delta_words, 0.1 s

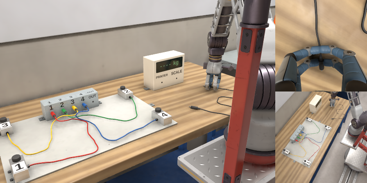R 360 521 1197, 0 100 0, -45 0 -89, 0, tips 18 -6 129, 18 3 129, -18 11 128, -18 -12 129. Camera 1398, -1 40 92, 100 3 0

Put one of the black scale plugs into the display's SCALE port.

R left 5 up 14 away 1 cw 1t501518485i500473475m500472480r500528478
